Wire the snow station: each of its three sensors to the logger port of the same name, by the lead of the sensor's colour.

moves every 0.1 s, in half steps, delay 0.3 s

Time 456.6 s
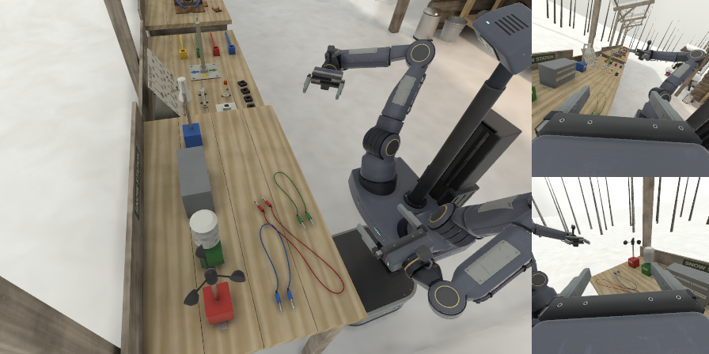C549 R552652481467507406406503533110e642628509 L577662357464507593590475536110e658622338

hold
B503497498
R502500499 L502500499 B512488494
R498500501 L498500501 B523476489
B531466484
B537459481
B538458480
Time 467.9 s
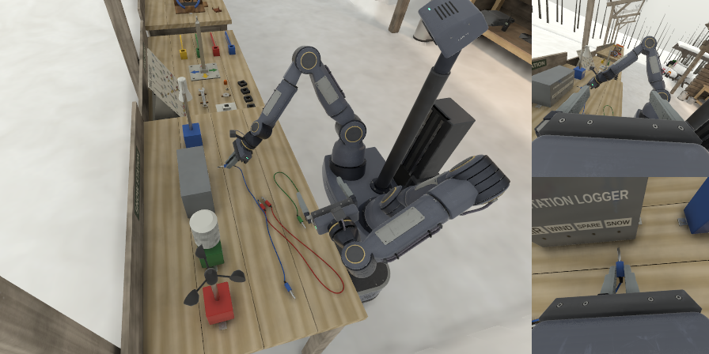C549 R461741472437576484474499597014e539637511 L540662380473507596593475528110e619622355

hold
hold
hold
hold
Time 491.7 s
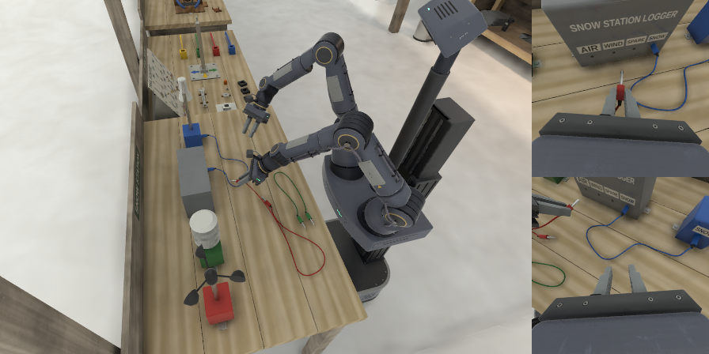C549 R483724503460578453424500565029e557623505 L478735444433574502503501600014e565636410

L472522495503472493500
L476520492502484496500
L477518491
L486510493
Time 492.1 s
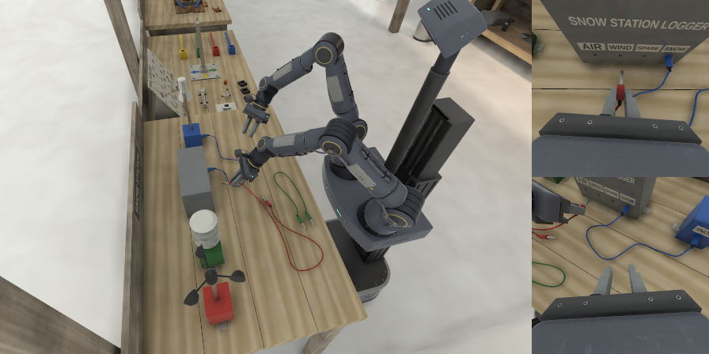C549 R483724503460578453424500565029e558623505 L470739445439578486479501598014e557646414

L495502496
hold
hold
hold
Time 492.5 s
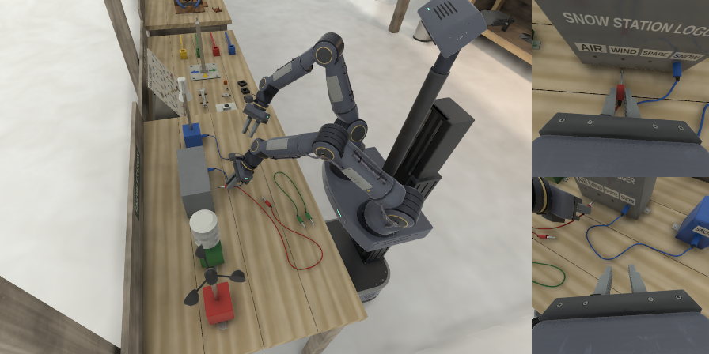C549 R483724503460578453424500565029e558623505 L466743444441579484474500597014e552651415

L491498497
L479498495
L476500492502498499500
L478500493
L483498492500500500500
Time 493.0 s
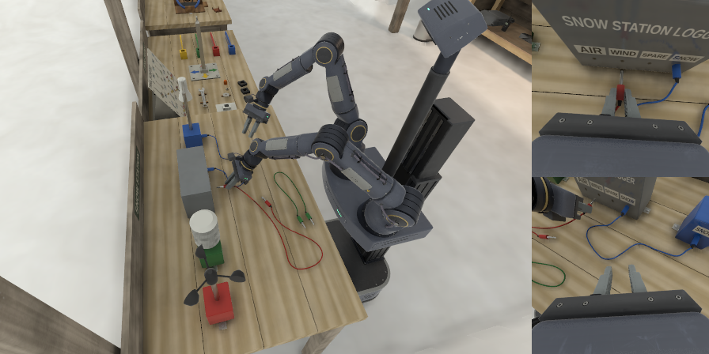C549 R483724503460578453424500565029e558623505 L464743444441579484474500597014e552652415

L484498494
L481498493
L477498491
L473496492
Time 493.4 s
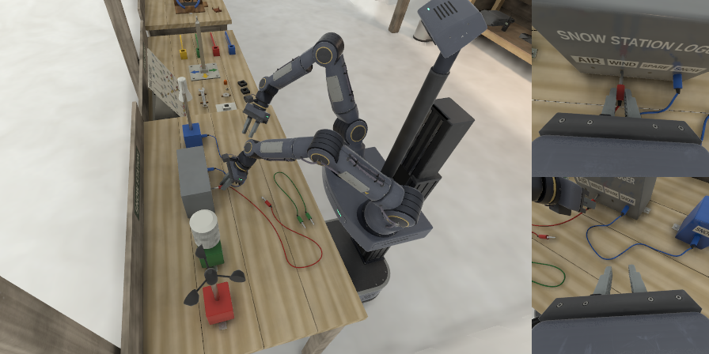C549 R483724503460578453424500565029e558623505 L459743442442580484474500597014e549655413

L469496490
L465496487
L462496487
L462496487
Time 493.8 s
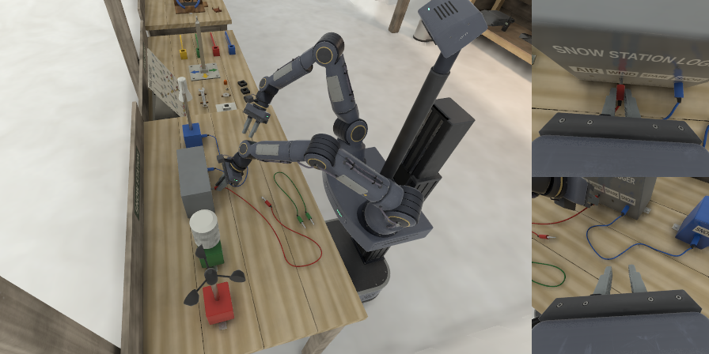C549 R483723503460578453424500565029e558623505 L455743441443580484474501596014e547659412

hold
hold
L492496496
L502496499
